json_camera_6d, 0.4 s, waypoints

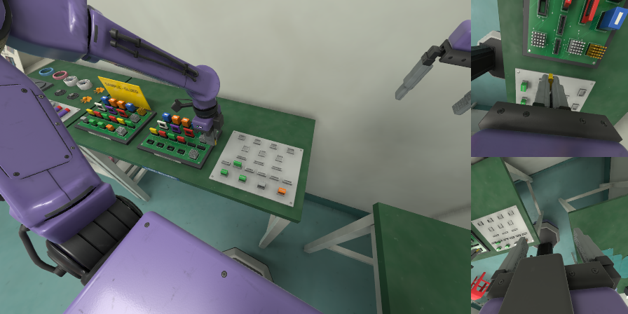R 405 -121 356, 0 58 82, 89 38 -26, 94. L -82 -59 591, 1 58 81, 35 -76 54, 8. Camera 541, 0 -58 -82
{"right": {"position": [0.405, -0.121, 0.356], "rotation": [0.459, -0.725, 0.513, 0.888, 0.375, -0.265], "gripper": 0.094}, "left": {"position": [-0.082, -0.059, 0.591], "rotation": [-0.936, -0.282, 0.210, 0.351, -0.765, 0.540], "gripper": 0.008}}

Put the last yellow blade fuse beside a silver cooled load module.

{"right": {"position": [0.405, -0.121, 0.356], "rotation": [0.459, -0.726, 0.513, 0.888, 0.375, -0.265], "gripper": 0.094}, "left": {"position": [-0.168, -0.082, 0.626], "rotation": [-0.937, -0.287, 0.200, 0.350, -0.765, 0.540], "gripper": 0.000}}
